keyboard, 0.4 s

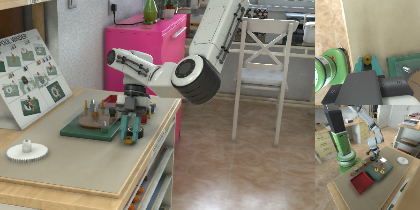R -68 516 1238, -9 91 -41, -98 0 21, 25. Base. Camera 554, 1 32 95, 100 -3 0

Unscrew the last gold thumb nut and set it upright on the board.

> f6 x25
